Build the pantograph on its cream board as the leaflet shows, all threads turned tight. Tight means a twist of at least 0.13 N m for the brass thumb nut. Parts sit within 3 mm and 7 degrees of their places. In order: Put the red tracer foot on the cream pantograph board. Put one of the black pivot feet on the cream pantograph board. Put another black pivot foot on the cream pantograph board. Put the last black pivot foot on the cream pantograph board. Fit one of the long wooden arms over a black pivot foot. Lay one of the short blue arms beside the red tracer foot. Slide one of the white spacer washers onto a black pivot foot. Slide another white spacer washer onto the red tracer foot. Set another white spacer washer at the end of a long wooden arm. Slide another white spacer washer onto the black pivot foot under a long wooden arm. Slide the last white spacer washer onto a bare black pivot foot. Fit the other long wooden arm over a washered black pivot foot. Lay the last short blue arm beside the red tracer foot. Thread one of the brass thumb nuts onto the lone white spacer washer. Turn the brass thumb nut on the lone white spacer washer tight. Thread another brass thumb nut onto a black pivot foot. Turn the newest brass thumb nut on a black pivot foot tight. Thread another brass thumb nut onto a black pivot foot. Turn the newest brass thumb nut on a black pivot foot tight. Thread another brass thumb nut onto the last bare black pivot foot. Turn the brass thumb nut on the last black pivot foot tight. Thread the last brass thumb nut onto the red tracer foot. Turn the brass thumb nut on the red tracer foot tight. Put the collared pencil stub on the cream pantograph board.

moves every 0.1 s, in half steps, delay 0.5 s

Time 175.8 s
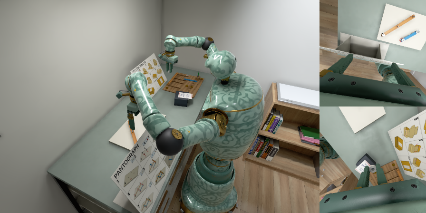C539 R514658544500600501425500566019e582612562 L472651402500600500543500590110e503615338

B499534500
B500526500
B500516500
B500507500
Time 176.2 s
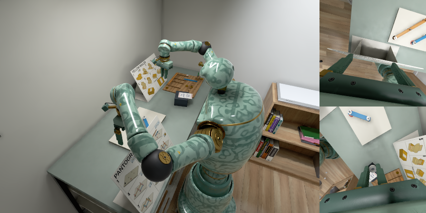C539 R505658523500600501425500566019e573612541 L462651381500600500543500590110e493615318

hold
hold
hold
hold
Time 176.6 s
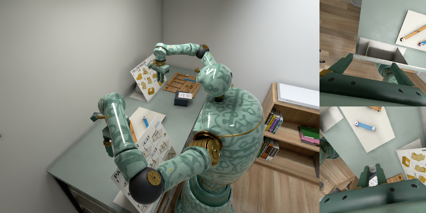C539 R499658511500600501425499566019e568612531 L457651369500600500543500590110e489615307

hold
hold
R492510488
R478524474501500502500
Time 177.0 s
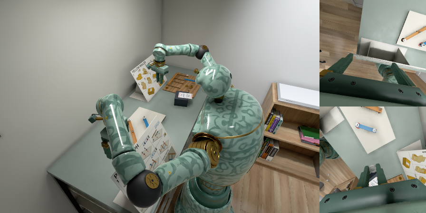C539 R499658511500600501425500566019e568612531 L457651369500600500543500590110e489615307

R459546453503500501500
R445566436503500503500
R437582426504500505500
R436588423502500506500
